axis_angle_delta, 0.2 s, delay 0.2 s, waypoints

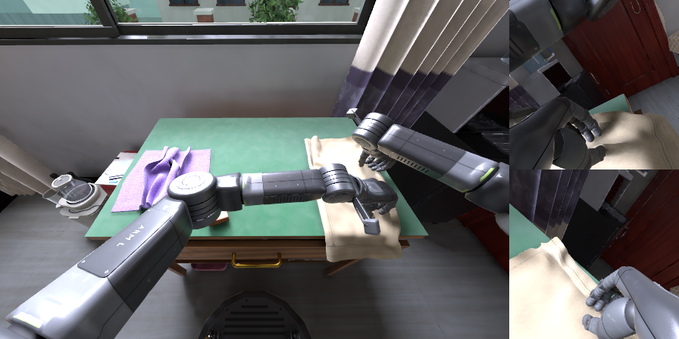R 586 -403 179, 13 -2 -99, 22 -98 5, 12, tips 15 33 125, 21 60 126, 4 61 125, -13 61 122, -27 62 109. L 396 -349 181, -1 -37 -93, -21 91 -36, 13, tips 15 -33 125, 21 -61 125, 4 -60 125, -12 -61 122, -28 -63 109. Base. Head 0 39. Camera 170 -3 632, 65 0 -76, 0 -100 0

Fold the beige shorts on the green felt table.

right position: 0.8 -2.5 0.1; rotation: -0.18 -0.45 0.88 0.8; gripper: 1.1; thumb: 0.0 0.0 -0.1; middle: 0.0 0.0 0.0; ring: 0.0 0.0 0.0; little: 0.0 0.0 0.0
left position: 0.0 0.1 0.0; gripper: 1.4; thumb: 0.0 0.0 0.0; index: 0.0 0.0 0.0; middle: 0.0 0.0 0.0; ring: 0.0 0.0 0.0; little: 0.0 0.0 0.0
base: 0.0 0.0 0.0
